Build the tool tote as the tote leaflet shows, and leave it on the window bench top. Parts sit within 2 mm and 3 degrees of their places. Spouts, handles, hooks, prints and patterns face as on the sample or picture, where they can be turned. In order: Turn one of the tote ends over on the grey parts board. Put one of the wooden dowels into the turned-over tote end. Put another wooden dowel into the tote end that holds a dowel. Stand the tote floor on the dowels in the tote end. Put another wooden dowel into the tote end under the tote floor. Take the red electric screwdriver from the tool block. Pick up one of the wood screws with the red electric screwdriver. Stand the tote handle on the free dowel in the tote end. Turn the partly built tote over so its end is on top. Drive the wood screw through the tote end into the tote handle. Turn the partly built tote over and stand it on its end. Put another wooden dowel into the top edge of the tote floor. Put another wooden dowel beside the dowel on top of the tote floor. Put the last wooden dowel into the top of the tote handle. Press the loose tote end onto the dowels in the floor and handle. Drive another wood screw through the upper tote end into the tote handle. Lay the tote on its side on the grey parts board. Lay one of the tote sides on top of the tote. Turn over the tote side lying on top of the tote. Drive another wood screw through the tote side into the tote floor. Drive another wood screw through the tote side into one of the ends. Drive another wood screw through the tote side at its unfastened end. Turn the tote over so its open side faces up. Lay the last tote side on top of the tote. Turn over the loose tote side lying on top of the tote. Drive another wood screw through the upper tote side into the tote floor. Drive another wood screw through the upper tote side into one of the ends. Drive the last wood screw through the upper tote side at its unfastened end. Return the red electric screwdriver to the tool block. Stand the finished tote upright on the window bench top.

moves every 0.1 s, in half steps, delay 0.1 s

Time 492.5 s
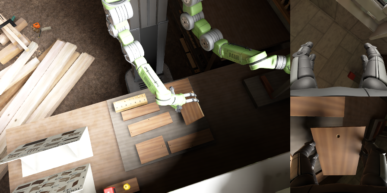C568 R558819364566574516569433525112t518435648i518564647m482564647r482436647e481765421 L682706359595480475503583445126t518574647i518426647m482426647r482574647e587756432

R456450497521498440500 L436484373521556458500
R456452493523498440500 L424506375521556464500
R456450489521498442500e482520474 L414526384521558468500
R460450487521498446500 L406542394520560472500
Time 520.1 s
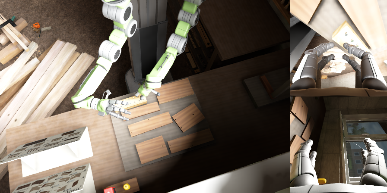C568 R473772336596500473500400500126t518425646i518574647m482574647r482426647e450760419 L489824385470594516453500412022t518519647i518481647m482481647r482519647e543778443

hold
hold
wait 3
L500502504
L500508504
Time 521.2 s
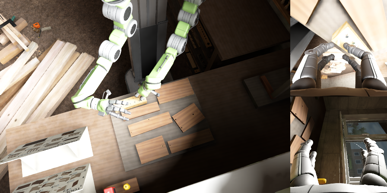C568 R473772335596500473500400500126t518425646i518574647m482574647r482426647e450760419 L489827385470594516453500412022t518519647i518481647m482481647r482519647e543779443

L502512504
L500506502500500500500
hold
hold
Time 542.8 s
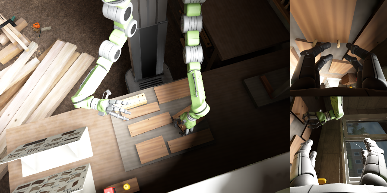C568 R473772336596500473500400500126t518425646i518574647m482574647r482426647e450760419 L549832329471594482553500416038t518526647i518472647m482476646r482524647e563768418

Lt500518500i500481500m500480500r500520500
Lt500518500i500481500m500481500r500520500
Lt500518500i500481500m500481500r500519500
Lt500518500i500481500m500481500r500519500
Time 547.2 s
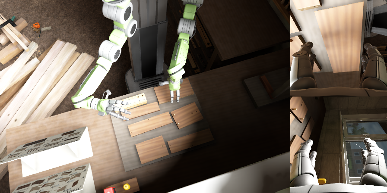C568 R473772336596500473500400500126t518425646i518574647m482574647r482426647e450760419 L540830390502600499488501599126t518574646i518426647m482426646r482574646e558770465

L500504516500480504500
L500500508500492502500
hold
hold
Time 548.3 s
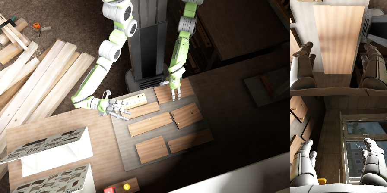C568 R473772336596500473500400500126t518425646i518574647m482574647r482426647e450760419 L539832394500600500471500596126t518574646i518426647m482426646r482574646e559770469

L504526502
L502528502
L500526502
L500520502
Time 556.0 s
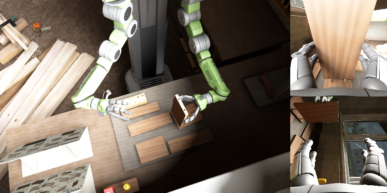C568 R473772335596500473500400500126t518425646i518574647m482574647r482426647e450760419 L546798345408506460460501592113t519565648i518436647m482436647r482565647e575773439

L502510504
L502510504
L500512502
L500512502
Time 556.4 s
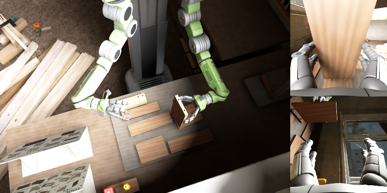C568 R473772335596500473500400500126t518425646i518574647m482574647r482426647e450760419 L546801345408506460460501592113t519565648i518436647m482436647r482565647e575774439

L500518504
L500522504
L500528504500500500500
L500532504
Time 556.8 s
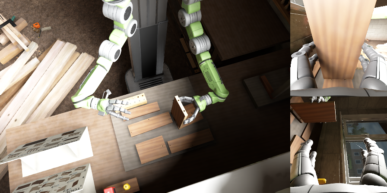C568 R473772336596500473500400500126t518425646i518574647m482574647r482426647e450760419 L546803345408505461461501592113t519565648i518436647m482436647r482565647e576774437

L500534504
L500538504t499452498r500429488
L498540504
L498542506
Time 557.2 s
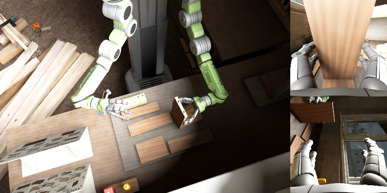C568 R473772336596500473500400500126t518425646i518574647m482574647r482426647e450760419 L546806345408505461461501592113t520565648i518436647m482436647r482565647e576774435

L500544506
L500544506
L500544506
hold
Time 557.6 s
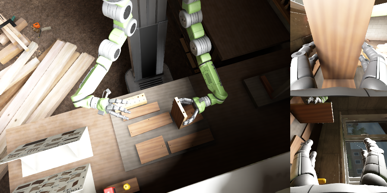C568 R473772337596500473500400500126t518425646i518574647m482574647r482426647e450760419 L546807345408504460460502592113t520564648i518436647m482437647r482565647e577774434

hold
L500536506
hold
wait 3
R508502510500500504500t500506500i500495500m500495500r500505500 L500530506t499475502i500537502m500537501r500462502
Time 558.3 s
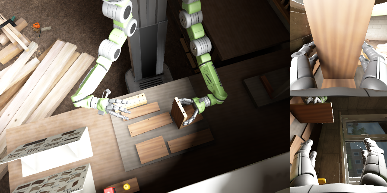C568 R473772337596500473500400500126t518425646i518574647m482574647r482426647e450760419 L546808345408504460460502592113t520565648i518436647m482437647r482565647e577775434

R512504528502500510500t500512500i500489500m500489500r500511500e515506534 L500522506502500498500t500499500i500500501m500500501r500500501
R513510542510500522500t500512500i500490499m500490499r500511499e523510548 L500512504500500498500t500501500i500499500m500499500r500501500
R513514550521502530500t500510500i500490499m500490499r500510499e525512550 L502498504498500500500t500502500i500499500m500499500r500502500
R507518544535504537500t500507500i500490499m500490499r500511499 L510484506t500502500i500499500m500499500r500502500
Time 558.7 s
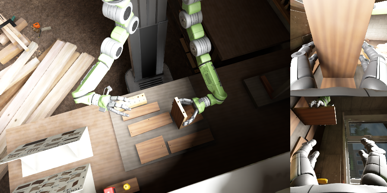C568 R475773342596509473508400497111t518436647i518564647m482564647r482436647e453762425 L546810345408505460460502592117t520566647i518433647m482434647r482567647e577775435

R501520532547508541500t500505500i500489500m500489500r500512500 L520482514t500501500i500498500m500498500r500501500
R498522518551514543500t500505500i500488500m500488500r500513500 L534482521t499507499i500494500m500493500r500505500
R498528508553520543500t500506500i500488500m500488500r500513500 L544486523t499506500
R498532500553524543500t500507500i500488500m500488500r500513500 L540490517t498504500i500496500m500495500
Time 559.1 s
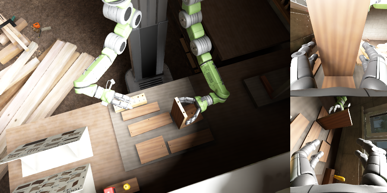C568 R475779348587543475534412466091t518444647i518552647m482552647r482449646e457760431 L550807347408504460460503592124t520570647i518431647m482431647r482570647e578775437

R498534498551528543500t500508500i500488500m500488500r500513500 L528494512
R498536498547534543500t500509500i500488500m500488500r500512500 L514496506
R496538500545540543500t500509500i500488500m500488500r500512500
R496540502541542545500t500509500i500488500m500488500r500512500
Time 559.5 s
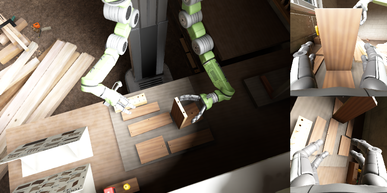C568 R474787348563575482545445430068t518454647i518537647m482537647r482465646e459759429 L556805349408504460460503592126t518574647i518426647m482426647r482574646e580775438

R496542504537544545500t500510500i500488500m500488500r500512500
R496546506533548545500t500512500i500489500m500488500r500510500
R498548508531552547500t500512500i500495500m500495500r500505500
R500550512527554546500t500513500i500495500m500495500r500503500
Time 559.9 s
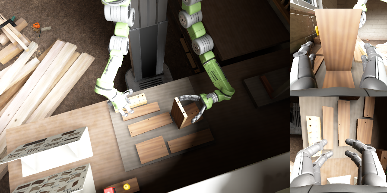C568 R472796348535593490533478408045t518464647i518525647m482525647r482477646e463759427 L556805349408504460460503592126t518574647i518426647m482426647r482574646e580775438

R500550518521554548500t500504499i500494499m500494499r500505499
R500550526515554550500t500515494i500475490m500475490r500524490
R501548534511554550500t500504500i500499500m500499500r500500501
R505550548507552548500t500510497i500490496m500490496r500510496
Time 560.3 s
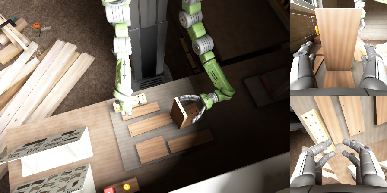C568 R471808352495600503493503400020t518478645i518514645m482513645r482486645e467759426 L556805349408504460460503592126t518574647i518426647m482426647r482574646e580775438

R509548562503548544500t500497503i500512504m500512504r500488504
R511544574501536530500t500498502i500509503
R511538578500524516500
R509528570500512504500
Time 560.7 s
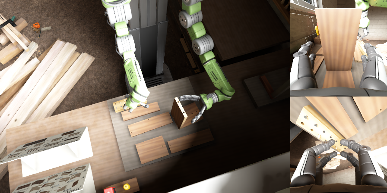C568 R472817362469594512462500407012t518483645i518512644m482512644r482488644e470760430 L556805349408504460460503592126t518574647i518426647m482426647r482574646e580775438

R507518558502504498500
R505512546502502494500
R505510538
R504508528500500496500
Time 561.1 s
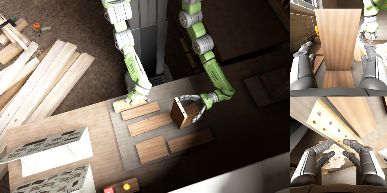C568 R474822377468593515455499411022t518481647i518519647m482519646r482481646e468763440 L556805349408504460460503592126t518574647i518426647m482426647r482574646e580775438

R502504518
R500500510
hold
hold
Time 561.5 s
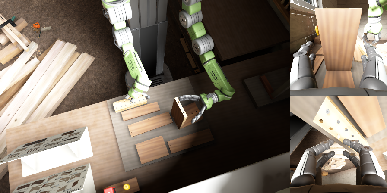C568 R475824381469594515455499411022t518481647i518519647m482519646r482481646e467763444 L556805349408504460460503592126t518574647i518426647m482426647r482574646e580775438

hold
hold
R500500502
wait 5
R496500500
hold
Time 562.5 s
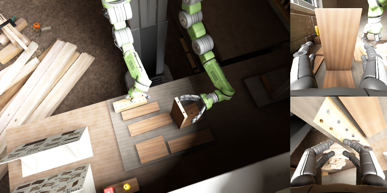C568 R475824381469594515455500411022t518481647i518519647m482519646r482481646e467763444 L556805349408504460460503592126t518574647i518426647m482426647r482574646e580775438

hold
hold
R500500502500496502500e500508498
R500500502500490502500e500516500 Le500502500
R498498502500486502500
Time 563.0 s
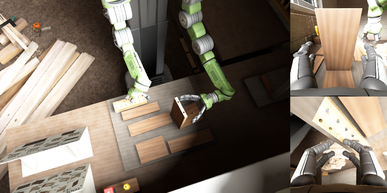C568 R474824381469594515455499411022t518481647i518519647m482519646r482481646e467764444 L556805349408504460460503592126t518574647i518426647m482426647r482574646e580775438

R496498502502482500500
R494500502502486498500
R494500502500492498500
R496500502500496498500
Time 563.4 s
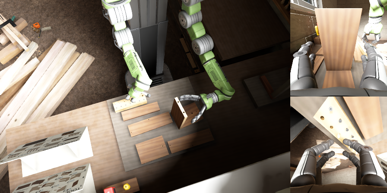C568 R474824380467594512466500406022t518481647i518519647m482519646r482481646e466766445 L556805349408504460460503592126t518574647i518426647m482426647r482574646e580775438

hold
hold
hold
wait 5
R500502502
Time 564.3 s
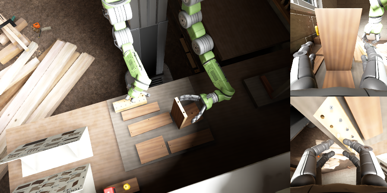C568 R473824380468594512467500405022t518481647i518519647m482519646r482481646e466766445 L556805349408504460460503592126t518574647i518426647m482426647r482574646e580775438

R500506502
R500512502
R502516502498500500500
R502518502
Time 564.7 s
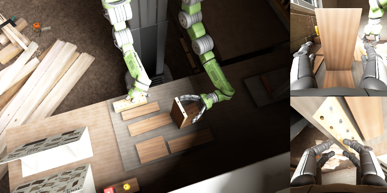C568 R474826380468594511467500405022t518481647i518519647m482519646r482481646e466767445 L556805349408504460460503592126t518574647i518426647m482426647r482574646e580775438

R500516502
R498512502
R498506502
R500502502
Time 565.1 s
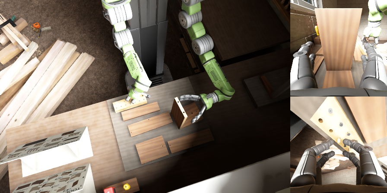C568 R474829380468594511467500405022t518481647i518519647m482519646r482481646e466768446 L556805349408504460460503592126t518574647i518426647m482426647r482574646e580775438

hold
hold
hold
Rt500506500i500495500m500496501r500504501 L514496510500496500500
L532494521500490500500
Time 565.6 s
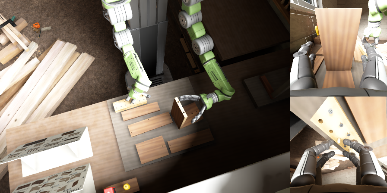C568 R474829381468594511467500405022t518481647i518519647m482519646r482481646e466769446 L556805349408504460460503592126t518574647i518426647m482426647r482574646e580775438

Rt500506500i500494500m500495500r500505500 L559494537500482500500
Rt500506500i500494500m500494500r500506500 L581492549500476500500
Rt500506500i500494500m500494500r500506500 L595490558500470502500
Rt500506500i500494500m500494500r500506500 L599490558500468502500
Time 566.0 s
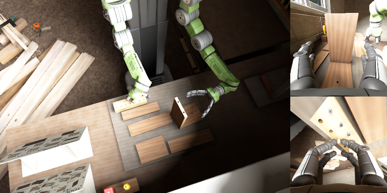C568 R474829381468594511467500405007t518489647i518512647m482513647r482487647e466769446 L571804357415504447447503585126t518574647i518426647m482426647r482574646e580777447

Rt500501499i500499499m500494499r500506499 L599490558500470500500
Rt500500499i500499499m500494499r500506499 L601490558500470500500
R498496500t500505498i500493497m500496498r500504498 L601490558498468500500
R498490500t500509497i500488496m500492496r500508496 L601488558498468500500
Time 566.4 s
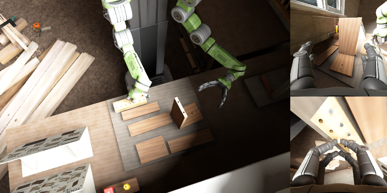C568 R474829381468594511467500405005t518490647i518512647m482507647r482493647e466769446 L593802369430504429429502570126t518574647i518426647m482426647r482574646e579778459

R500480502t500512496i500484494m500488494r500512494e500502498 L599488560500470500500
R500470502t500511495i500484493e502506498 L601490560500470500500e510494522
R500462502e502500496 L597490556500470500500
R504456502502498500500e502494496 L593490552500470500500
